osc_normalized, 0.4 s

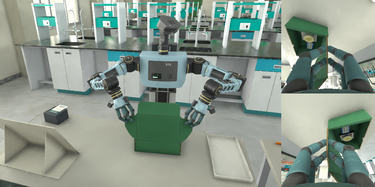R 531 -157 195, 22 46 -86, -94 34 -5, 0, tips 18 -7 130, 19 5 131, -19 7 130, -19 -6 131. L 534 157 195, 21 -47 -86, 94 32 6, 0, tips 18 4 130, 19 -8 130, -19 -8 130, -19 4 130. Base. Camera 1485 40 771, -91 -13 -40, -14 99 -1

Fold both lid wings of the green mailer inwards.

[-0.078, 0.040, -0.012, 0.035, -0.030, -0.434, 0.99, 0.000, 0.000, 0.000, 0.000, 0.000, 0.000, 0.000, 0.000, 0.000, 0.000, 0.000, 0.000, -0.080, -0.038, -0.007, -0.032, -0.035, 0.431, 1.00, 0.000, 0.000, 0.000, 0.000, 0.000, 0.000, 0.000, 0.000, 0.000, 0.000, 0.000, 0.000, 0.000, 0.000, 0.000]
